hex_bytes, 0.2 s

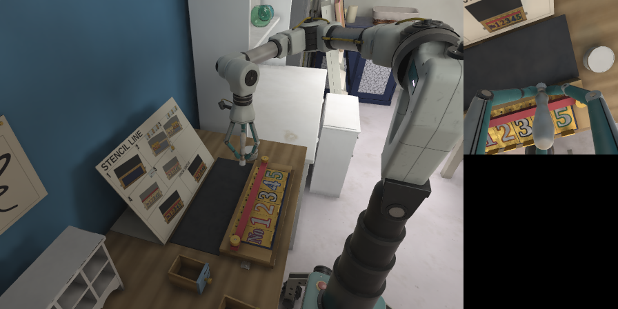R 27 603 797, 0 100 0, 91 0 42, 16, tips 0 -12 198, 12 8 199, -13 9 199. Base. Camera 716, -1 60 80, 100 2 0

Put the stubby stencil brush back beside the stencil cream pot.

A388D18057F9803637FEA800800800800800800800800800800800800
